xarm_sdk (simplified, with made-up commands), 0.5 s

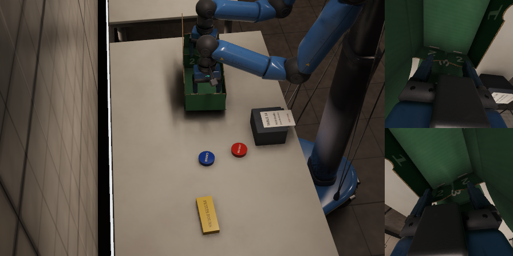R 473 -116 986, 2 0 -100, 95 -31 2, 88. L 484 103 988, -1 0 -100, -100 3 1, 74. Base. Camera 650 1415 2299, -6 -66 -75, -100 9 0
right.set_servo_cartesian([473.0, -115.5, 985.8, 178.9, -0.2, 71.9])
right.set_gripper_position(794)
left.set_servo_cartesian([483.9, 103.0, 988.0, 179.2, 0.0, -91.5])
left.set_gripper_position(666)
base.move(0.0, 0.0, 0.0)

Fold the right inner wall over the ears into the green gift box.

right.set_servo_cartesian([463.5, -139.4, 1055.6, 181.9, -15.3, 53.2])
right.set_gripper_position(358)
left.set_servo_cartesian([481.8, 103.2, 977.4, 179.9, -0.2, -91.3])
left.set_gripper_position(673)
base.move(-0.2, 0.0, 0.0)
